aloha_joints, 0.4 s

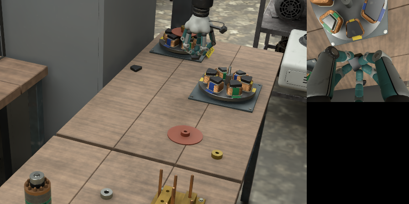R joints 18 27 120 -2 32 -38, 495 -143 1000, 2 -2 -100, 93 37 1, 30, tips 0 -28 144, 14 -5 140, 10 14 140, -11 23 144, -22 -6 143. Torso joints 804. Base. Camera 129 1565 1707, 26 -84 -47, -94 -32 6
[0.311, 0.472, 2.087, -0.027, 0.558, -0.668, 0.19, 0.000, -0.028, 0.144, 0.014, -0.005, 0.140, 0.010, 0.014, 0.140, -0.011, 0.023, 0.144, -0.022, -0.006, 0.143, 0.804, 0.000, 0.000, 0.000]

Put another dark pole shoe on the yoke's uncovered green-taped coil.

[0.424, 0.421, 2.238, -0.041, 0.459, -1.064, 0.10, 0.000, -0.020, 0.141, 0.014, -0.005, 0.139, 0.010, 0.013, 0.140, -0.010, 0.008, 0.138, -0.014, -0.006, 0.140, 0.804, 0.000, 0.000, 0.000]
